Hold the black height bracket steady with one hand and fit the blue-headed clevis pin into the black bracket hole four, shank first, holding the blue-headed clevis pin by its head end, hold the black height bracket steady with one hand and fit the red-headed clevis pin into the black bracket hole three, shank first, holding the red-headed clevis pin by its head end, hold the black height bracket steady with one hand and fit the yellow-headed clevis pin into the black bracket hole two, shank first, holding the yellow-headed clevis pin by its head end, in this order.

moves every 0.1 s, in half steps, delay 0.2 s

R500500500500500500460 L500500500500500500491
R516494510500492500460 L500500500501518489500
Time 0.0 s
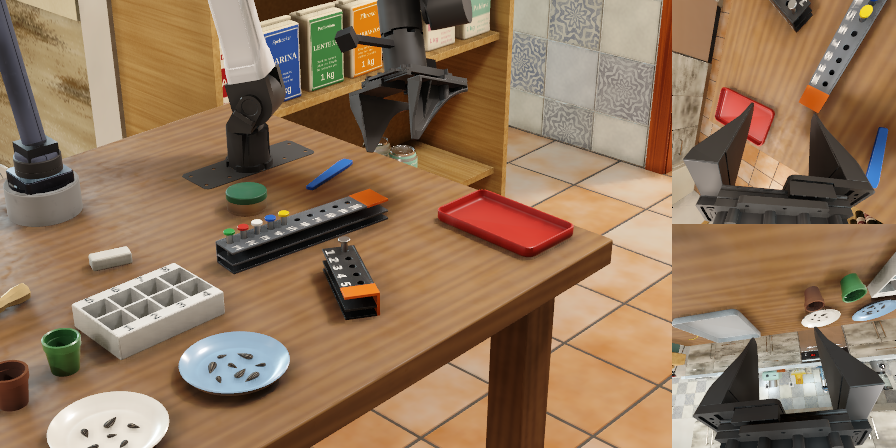C526 R391636485539582457569505572075 L515639584506584446424539552075

R539486525500480497464 L500500500503544472500
R569478542501466494500 L500500500506578451500
R594468554498456491500 L502498499508606431500
R611464564498450488500 L503498497509628414500
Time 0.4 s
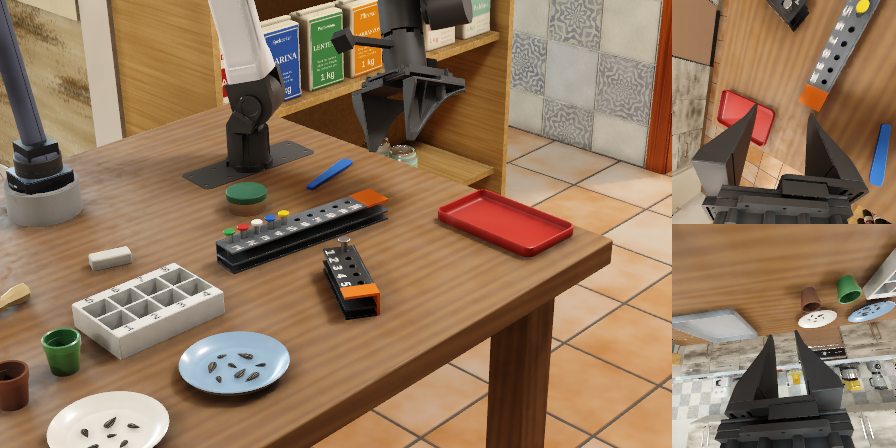C526 R393636486541582459566505575026 L514639584505584446430542558066

R619468575498446488500 L501500502511640407500
R622472581500446487500 L502504506513646403500
R623474582500444484500 L508506509513648400500
R623474585499444483500 L510506512513644403500
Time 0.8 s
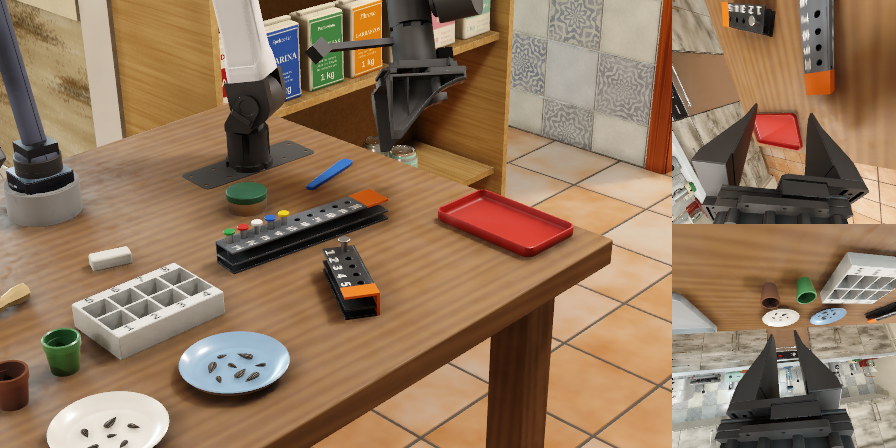C526 R408633496552580470545504589026 L514638582505583445486556582066

R624474592500444482500 L512506514514638408500
R623476601499442480500 L513502494514614413500
R623480611500440482500 L515496464510582419500
R619484615500440482500 L514490426501554423500
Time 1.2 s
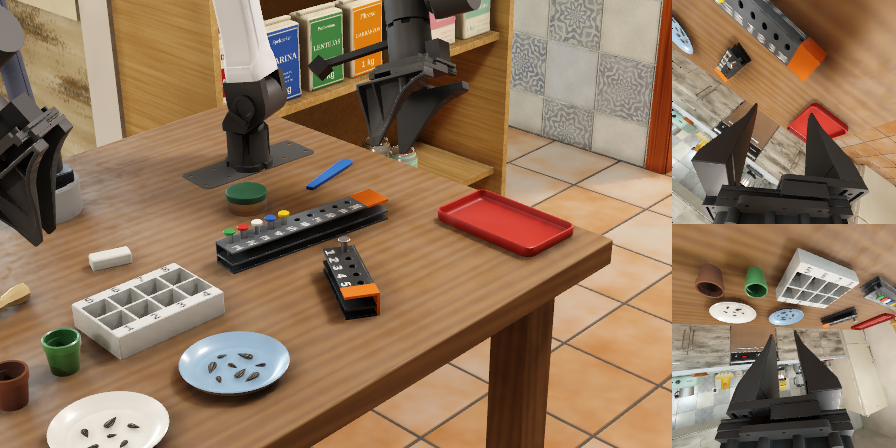C526 R423632510560579486520502598026 L513640582503584445558543569066

R613490617500440482500 L510490393492534428500
R606496618500440482500 L500502375484522437500
R601500622502440480500 L490508360475516445500
R596506625503440482500 L476516359469514453500
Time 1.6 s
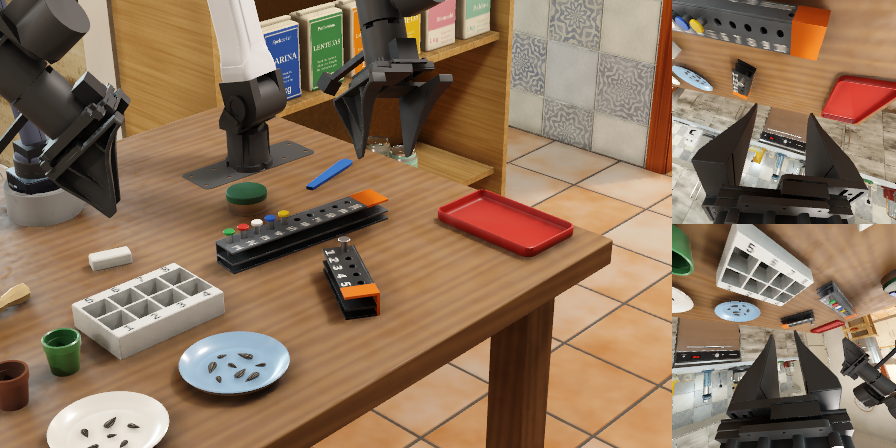C526 R438632526565576505492501600026 L511639572511581443588519544066

R595512629503438482500 L466520365465512461500
R590518633504438483500 L458528390470512473500
R583520637504440483500 L456538422480510483500
R568520628504446486500 L464538454490506491500
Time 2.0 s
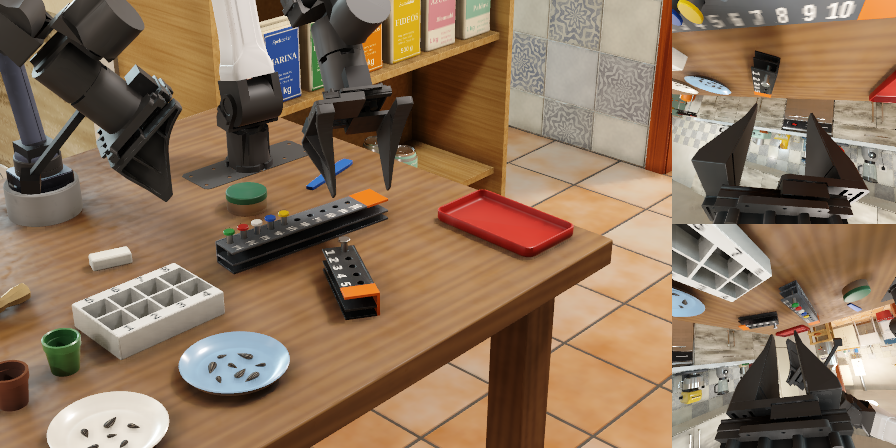C526 R449636544564573524465500594026 L503644554517572432595505530066

R551516611504456489500 L481526477
R537508581 L497514487496498498500
hold
R522494526502490493500
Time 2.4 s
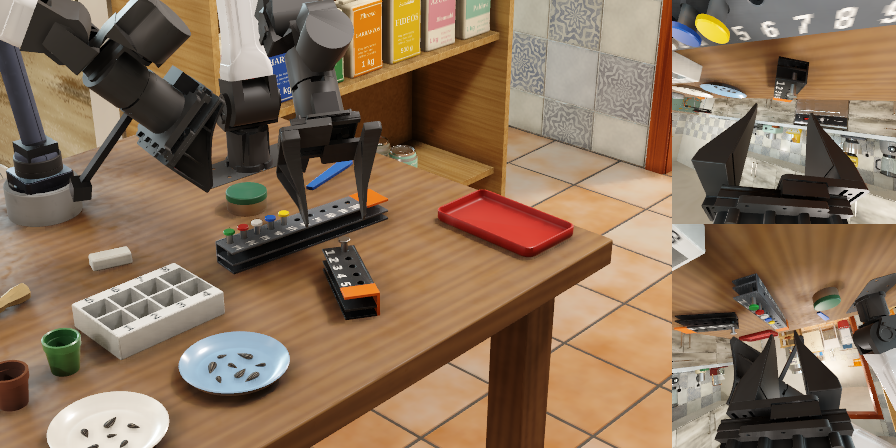C526 R457641561558572539444500583026 L496648547516567428597502524066

hold
hold
hold
hold
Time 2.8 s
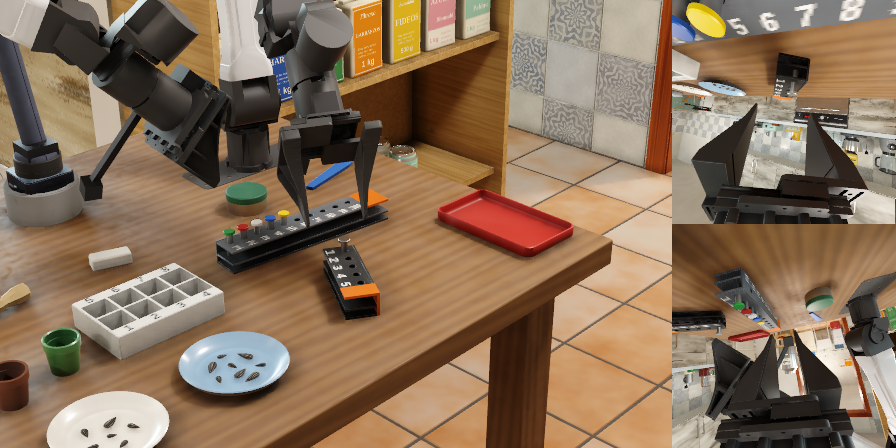C526 R458641564557571542441500581026 L497648546517566427597502524066

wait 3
L506516495494496502500
L509524492489496506500
L512540495
L508554501
L501550502
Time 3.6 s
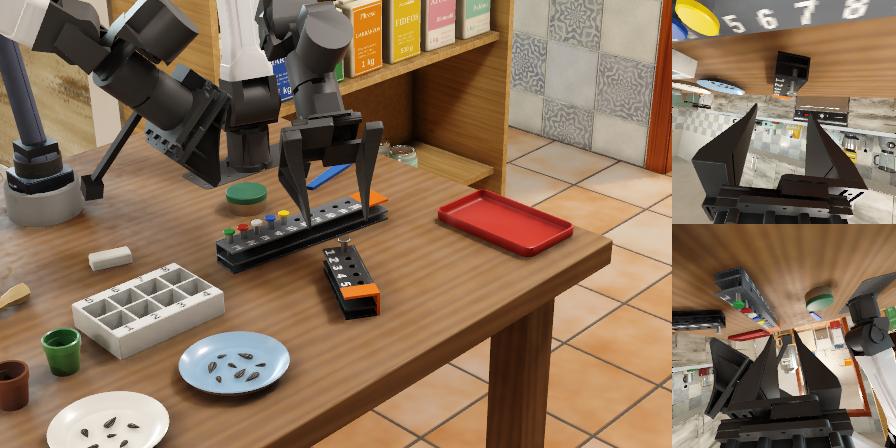C526 R458641564557571542441500581026 L497649546517565426597503525066

L497542500497500505500
L497530500
L500524497497500503500
L500522500
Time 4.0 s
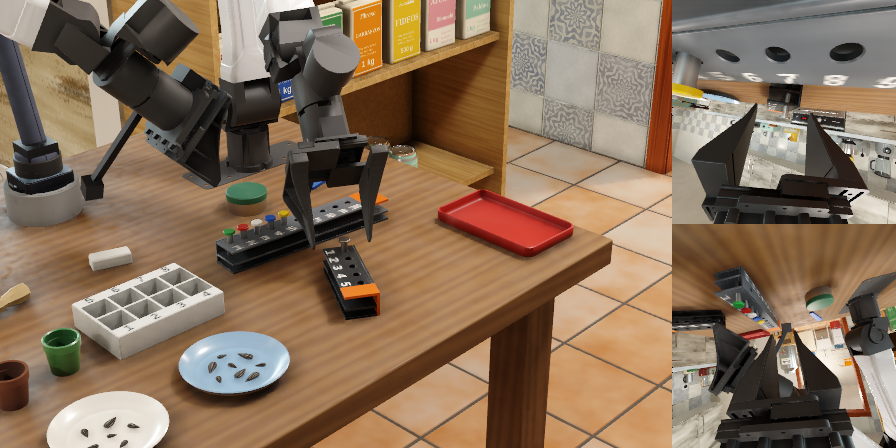C526 R458641564557571542441500581026 L498656547517565426596505526066

L497524503501500504500
L495522504
hold
hold
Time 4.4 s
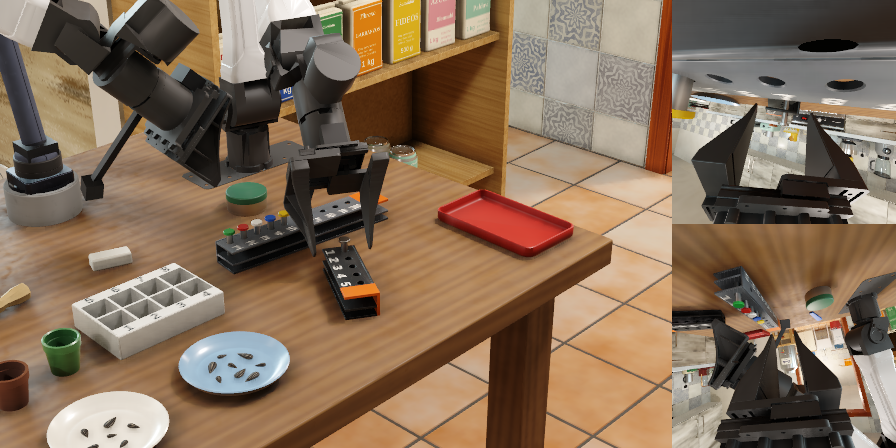C526 R458641564557571542441500581026 L498658547517565426596505526066

hold
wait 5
L495512504501500504460
L495512504501500504460
L495512504501500504460
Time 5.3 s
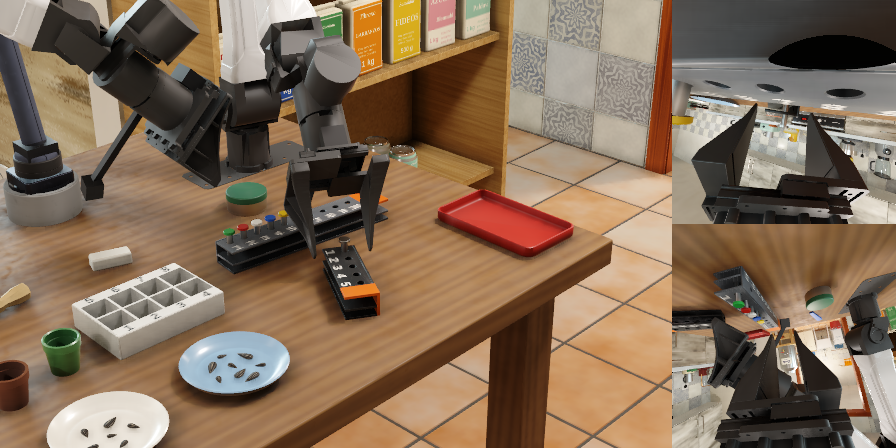C526 R458641564557571542441500581026 L498659547517565426596505526066

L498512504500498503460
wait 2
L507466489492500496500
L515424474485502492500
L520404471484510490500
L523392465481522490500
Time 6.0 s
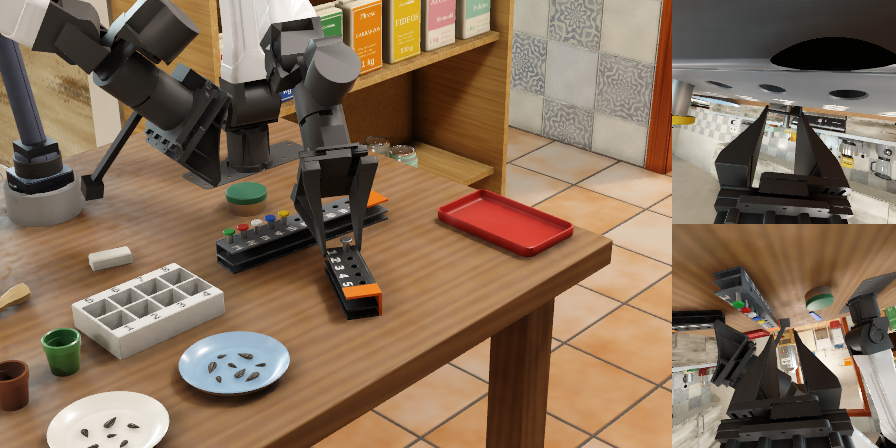C526 R458641564557571542441500581026 L498659546516565426596506526039

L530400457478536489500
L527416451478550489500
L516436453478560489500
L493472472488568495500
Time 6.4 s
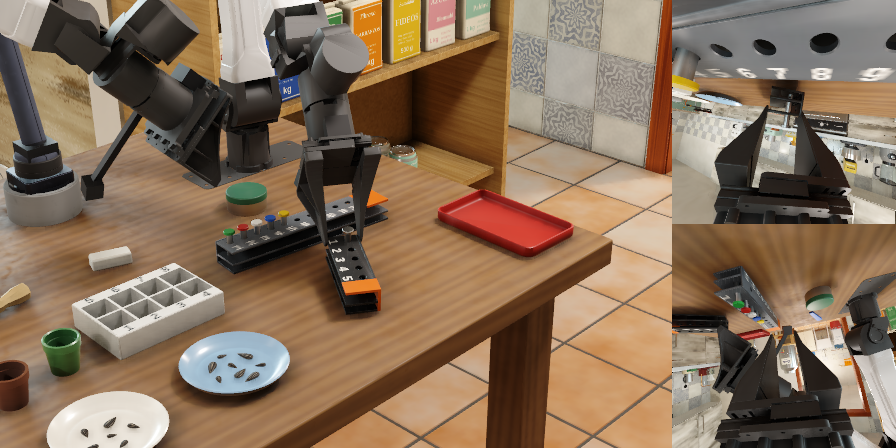C526 R458641564557571542441500581026 L499654547512567427597506522040

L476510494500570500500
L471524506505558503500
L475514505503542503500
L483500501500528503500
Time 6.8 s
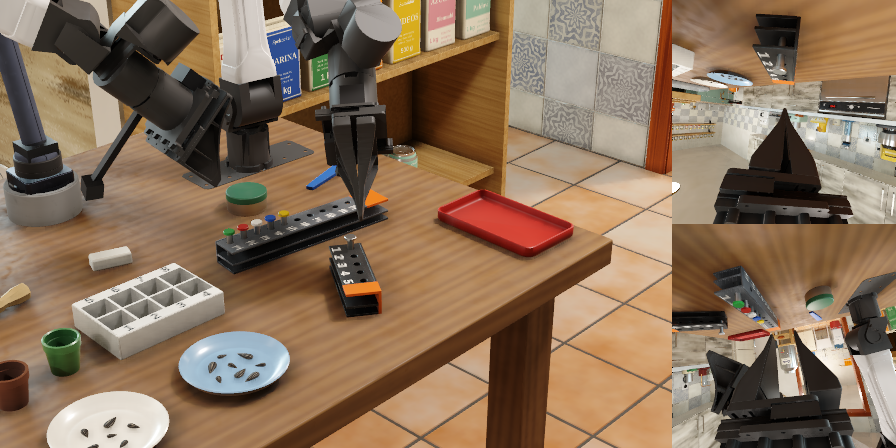C526 R458641564557571542441500581026 L503645541498558419600501498000

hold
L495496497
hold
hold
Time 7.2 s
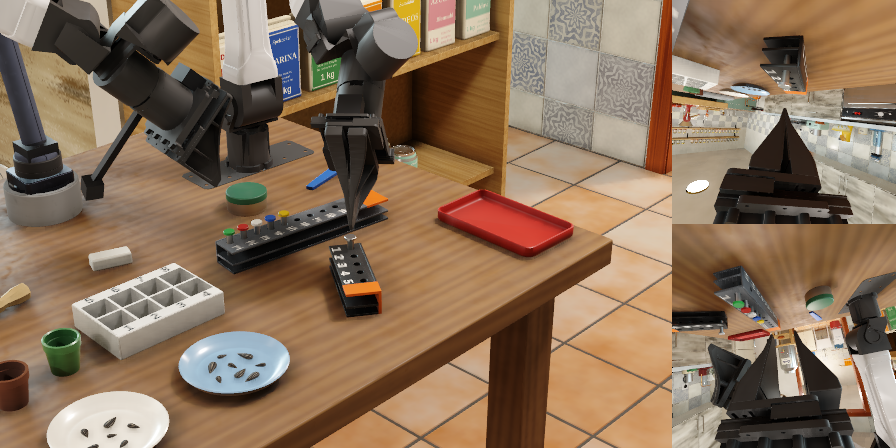C526 R458641564557571542441500581026 L500647542484560421598502482000

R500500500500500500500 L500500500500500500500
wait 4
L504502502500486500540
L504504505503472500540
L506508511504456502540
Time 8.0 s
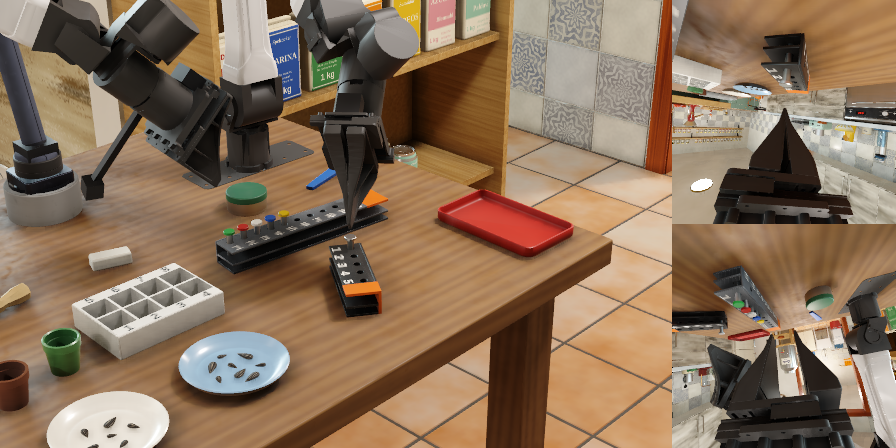C526 R458641564557571542441500581026 L500647542483559421598502481000

L505508519507446502540
L508502519506442501526
L514500520506440501500
L514500520504442502500
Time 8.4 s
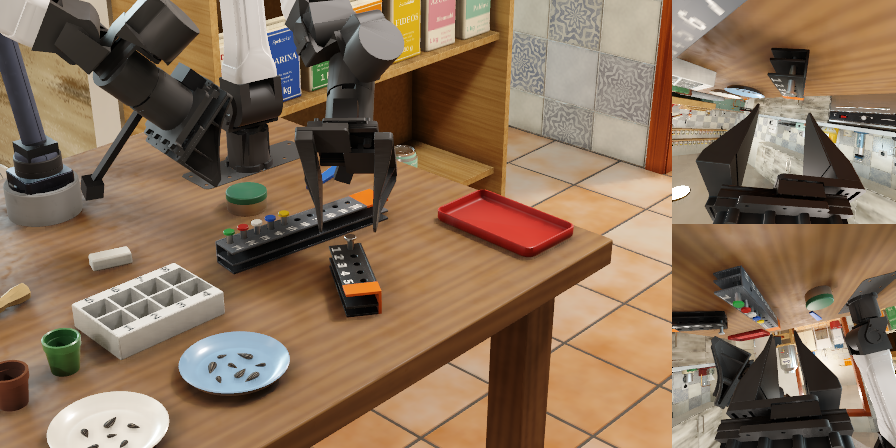C526 R458641564557571542441500581026 L499649544493562422600504495066

L511504522504446502500
L504506520503458500500
L497504515503470500500
hold
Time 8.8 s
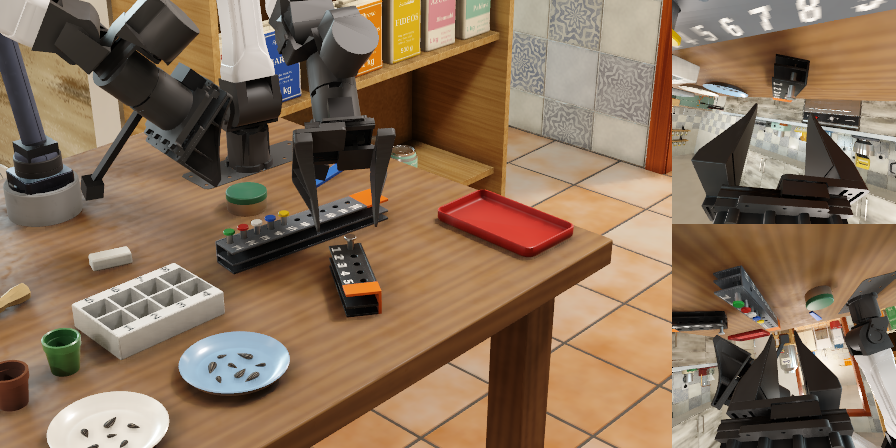C526 R458641564557571542441500581026 L499650546510565425598505518066

L501498504
hold
hold
hold
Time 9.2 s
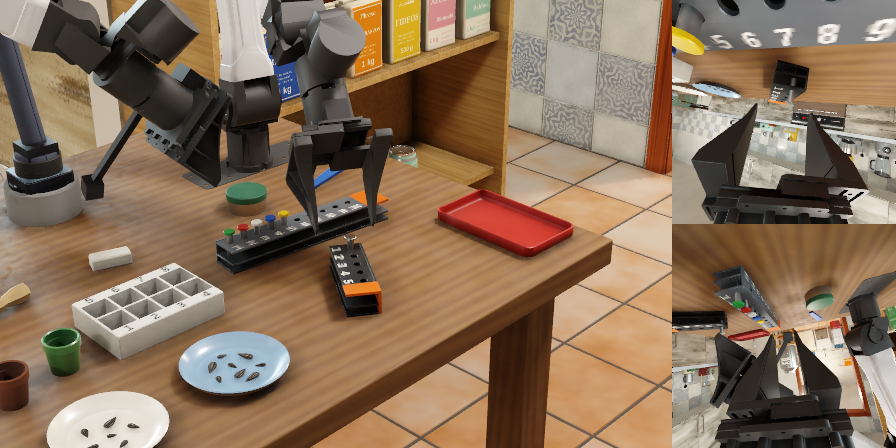C526 R458641564557571542441500581026 L499651547517566427596505526066

hold
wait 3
L505510493492502496500
L508522488486504493500
L508536491488504495500
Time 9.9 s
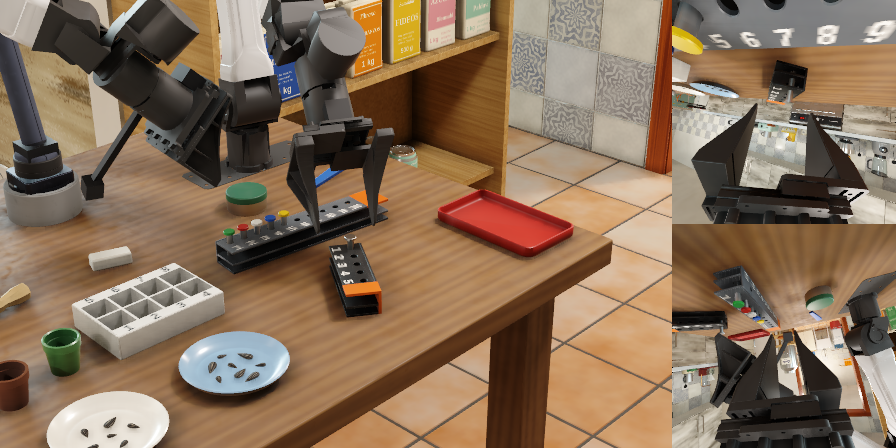C526 R458641564557571542441500581026 L499651548517566427596505527066

L503548495493506498500
L502546499497504500500
L500536500
L498528501499504498500
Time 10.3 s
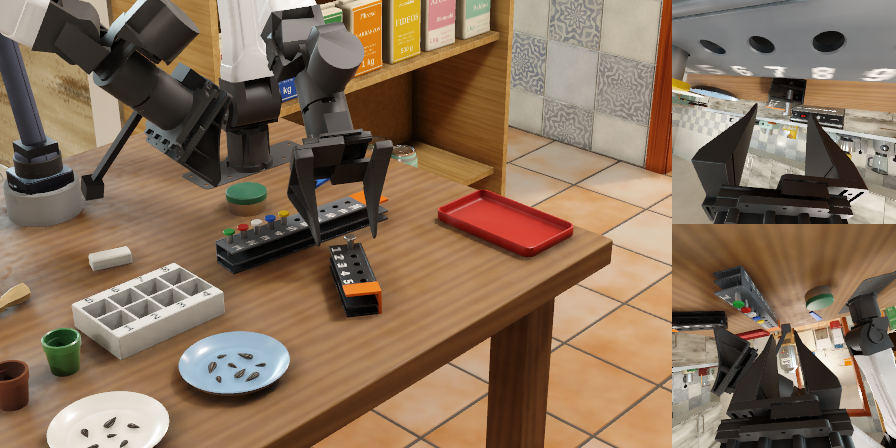C526 R458641564557571542441500581026 L499656547518564425596505527066

L497522503500502500500
L497518503
hold
hold
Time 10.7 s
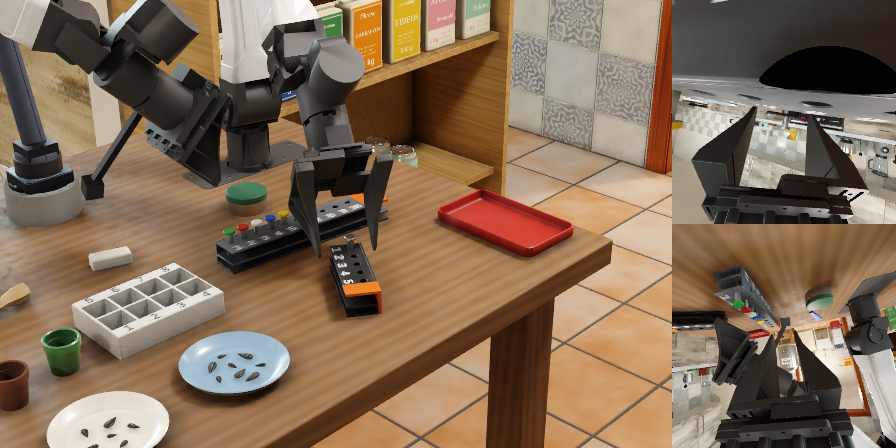C526 R458641564557571542441500581026 L499659548517564425596505527066

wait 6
L496510501501502502500
L493510501501502504500
hold
L493512501
hold
L493510501
hold
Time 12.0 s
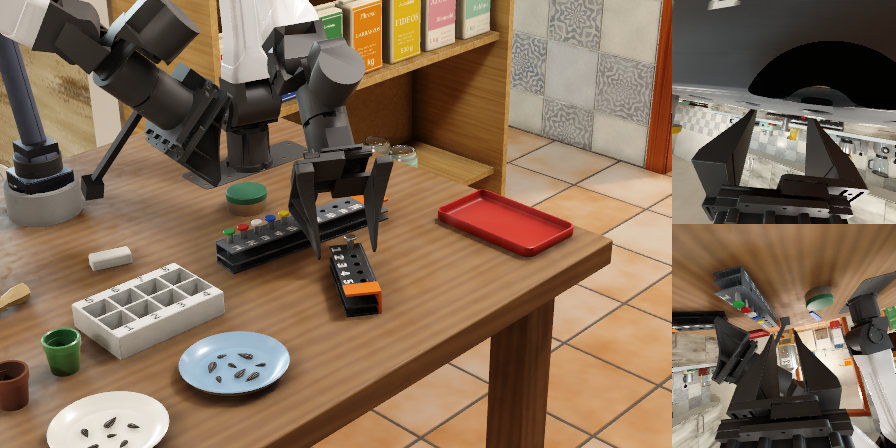C526 R458641564557571542441500581026 L499660548517564425596505526066

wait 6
L494508499501502504460
L494508499500502503460
L494508499500502503460
L496508501500502503490
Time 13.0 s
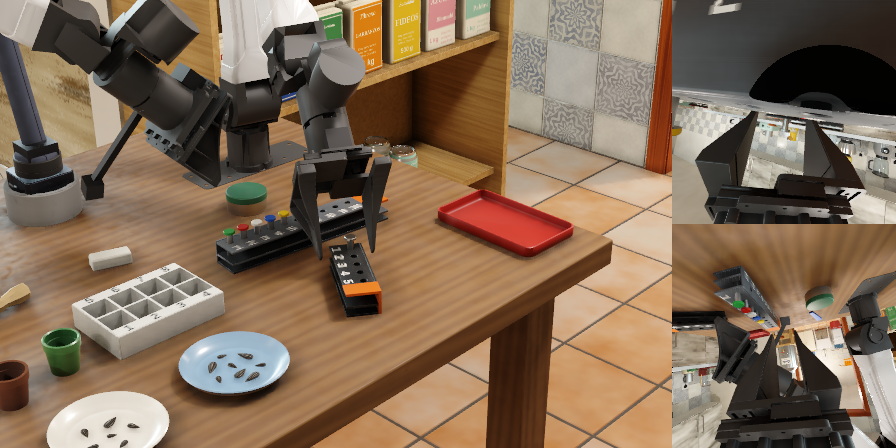C526 R458641564557571542441500581026 L499660548517564425596505526050

L496508501500500503490
L496508501500500503490
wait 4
L504466486492500496500
L513428471485502492500
L517408468481510490500
L519396463481522490500
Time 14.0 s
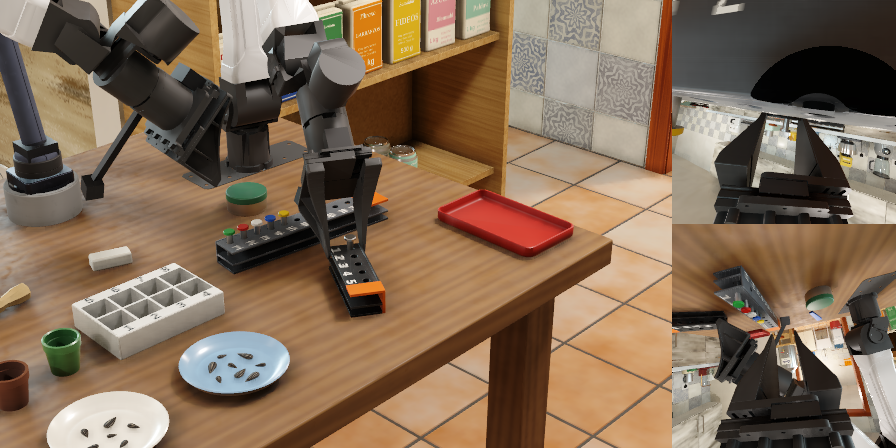C526 R458641564557571542441500581026 L499660547516564425596506526039

L523402455478538489500
L525414448477550491500
L515428449477560491500
L502444452478568492500
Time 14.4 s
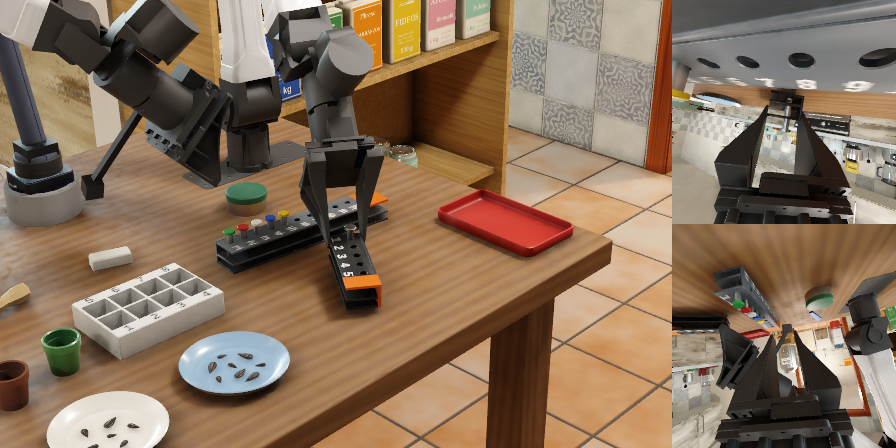C526 R458641564557571542441500581026 L500656548511566426598506520039

L488458458479574494500
L486462462479576497500
L491458464477578498500
L498454463475578498500
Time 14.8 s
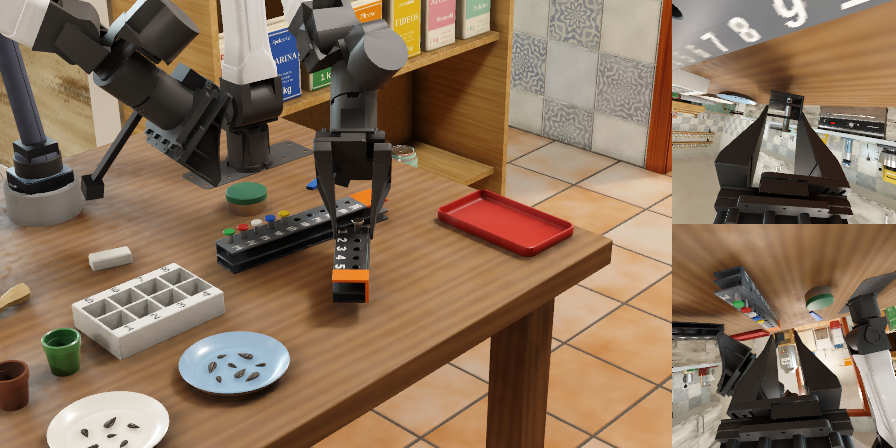C526 R458641564557571542441500581026 L501653546492565425600507496039

L502454465475578498500
L497456468474576500500
L494462474477574504500
L491466479477570506500
